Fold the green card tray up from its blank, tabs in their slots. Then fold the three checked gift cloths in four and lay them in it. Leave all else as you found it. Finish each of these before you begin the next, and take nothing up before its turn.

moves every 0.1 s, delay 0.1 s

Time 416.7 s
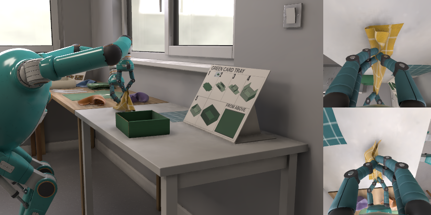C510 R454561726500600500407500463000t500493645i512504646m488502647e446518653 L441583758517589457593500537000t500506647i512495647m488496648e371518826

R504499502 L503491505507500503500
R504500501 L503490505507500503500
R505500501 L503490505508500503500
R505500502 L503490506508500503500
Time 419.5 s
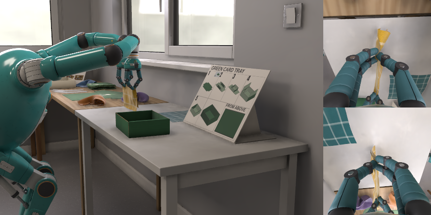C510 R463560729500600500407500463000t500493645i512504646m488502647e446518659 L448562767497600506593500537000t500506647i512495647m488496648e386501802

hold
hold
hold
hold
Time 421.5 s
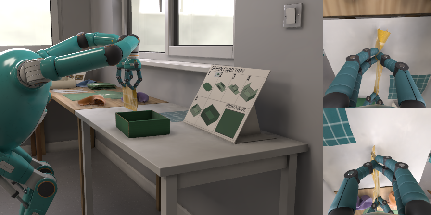C510 R463560729500600500407500463000t500493645i512504646m488502647e446518659 L448562767497600506593500537000t500506647i512495647m488496648e386501802

hold
hold
hold
hold
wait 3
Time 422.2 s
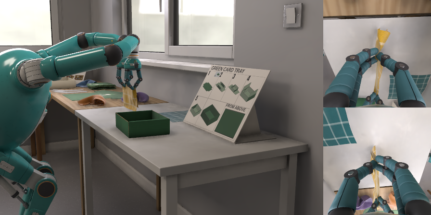C510 R463560729500600500407500463000t500493645i512504646m488502647e446518659 L448562767497600506593500537000t500506647i512495647m488496648e386501802

hold
hold
hold
hold
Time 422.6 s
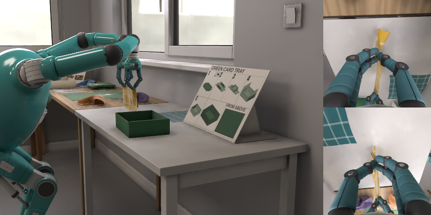C510 R463560729500600500407500463000t500493645i512504646m488502647e446518659 L448562767497600506593500537000t500506647i512495647m488496648e386501802

hold
hold
hold
R498502499500501499500 L499502499500500499500
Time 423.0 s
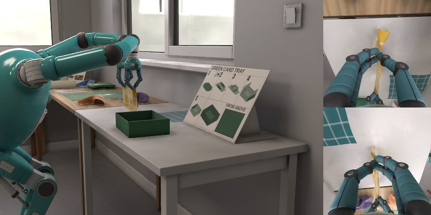C510 R463560729500600500407500463000t500493645i512504646m488502647e446518659 L448562767497600506593500537000t500506647i512495647m488496648e386501802

R496504499501501498500e500498495 L498503498500500498500
R495505498501500497500e500497494 L497504497500500497500
R494505498501500497500 L496505497499500496500
R493506498501500497500 L495506497499500496500
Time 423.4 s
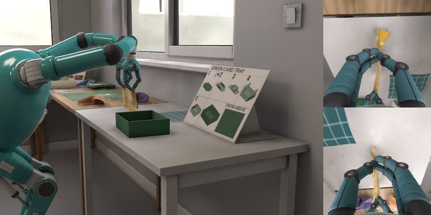C510 R462562729503600501407503463000t500493645i512504646m488502647e446518657 L447564766500600506593497537000t500506647i512495647m488496648e385501804

R492507497502500496500 L494506497500500496500
R490507496502500496500 L492507496501500496500
R489507495501500496500 L490507495502500496500e493495505
R489507496501500496500 L488507495502500496500e493495505
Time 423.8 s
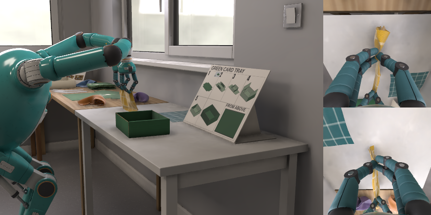C510 R458565727509600503407510464000t500493645i512504647m488502647e446519653 L445567765507600507592491537000t500506647i512495647m488496648e382501807

R488508495502500496500 L488508495501500496500e492495506
R487508495502500496500 L487509495501500495500
R487509495502500496500 L487509495502500495500
R488509495502500496500 L487509495502500496500
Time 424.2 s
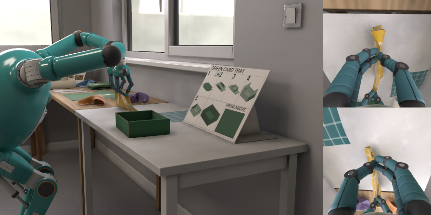C510 R453568725516599506408517464000t500493645i512504647m488502647e446519649 L439570763514599509592484536000t500506647i512495647m488496648e379499809

R488510495502500496500 L488510495502500496500
R488510495501500496500 L488511495502500495500
R488510495502500496500 L488511495502500495500
R488511496502500496500 L488511495502500495500
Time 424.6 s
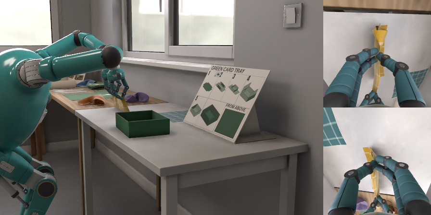C510 R448573723522597508409524465000t500493645i512504647m488502647e446521645 L434575761521597512590476536000t500506647i512495647m488496648e377498811

R488511495502500495500 L488511495502500495500
R488511495502499495500 L488511495502500496500
R488511495501500496500 L488511495501500496500
R488511496501500496500 L488511495501500496500
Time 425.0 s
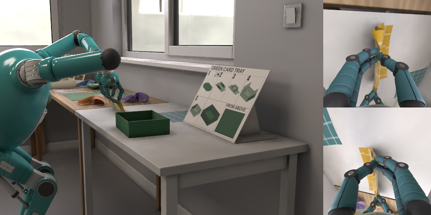C510 R443577721529595512412531465000t500493645i512504647m488502647e446522643 L429579759527595515588469535000t500506647i512495647m488496648e377498811

R488510496502500496500 L489511496502500495500
R489509495502500496500 L489510495502500496500
R490509495501500496500 L489510495502500496500e504499495
R490510496501500497500e500501502 L490510496502500496500e504498495
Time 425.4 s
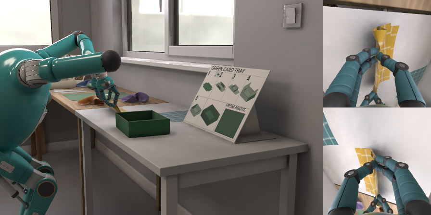C510 R438582719535593514414538467000t500493645i512504647m488502647e447524643 L424584757533593517586463534000t500506647i512495647m488496648e378499810

R490509496501500497500 L490509496501500497500
R490507497501500497500 L490508496501500497500
R491508497501500497500 L491508496501500497500
R492508497501500497500 L492507496501500497500
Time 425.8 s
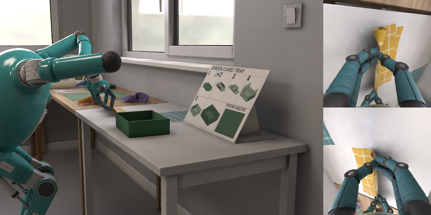C510 R434585718539591515416542467000t500493645i512504647m488502647e447525644 L420588755538590519584457533000t500506647i512495647m488496648e380499808

R492507496501500497500 L492507497501500497500
R493506497501500498500 L493506498501500498500
R494505498501500498500 L494505498501500498500
L497503499
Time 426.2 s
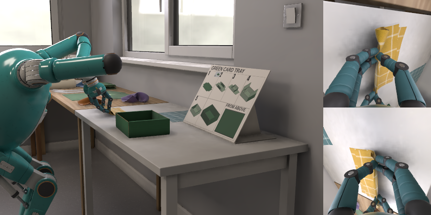C510 R431588717543589517417546468000t500493645i512504647m488502647e447527646 L417590754542589520582454533000t500506647i512495647m488496648e383500806

hold
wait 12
Rt500510495i500492496m500491496 Lt500486493i500510495m500512494
R499499499t500500498i500502499m500502499 L499499499t500498497i500499498m500501497
Rt500484500i500517500m500519500 Lt500515499i500484500m500484499
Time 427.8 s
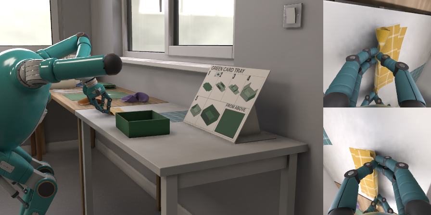C510 R431589717544588517418547468000t500493645i512504647m488502647e448528646 L416591754543588521582453533000t500506647i512495647m488496648e383501806

R499498500t500476500i500524500m500523500 L499499500t500525499i500476499m500479498
Rt500476501i500524500m500527500 L500499500t500525500i500476500m500474499
R499497500t500486500i500515500m500517500 L499497499t500515500i500485500m500483500
R495490498m500509500 L495490497m500491500
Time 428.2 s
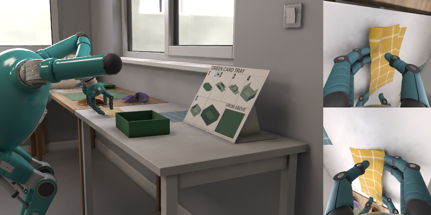C510 R430588716544588517418547468038t500471645i512526646m488525647e448528646 L416590754542588521582453533038t500529645i512473646m488475646e383501806

R492483496t500499500 L491483496e493485498
R492482497500501501500 L492481496500502502500
R495484498499503503500 L495483498499503504500
R498486500499505506500 L499486500498505506500e488499513
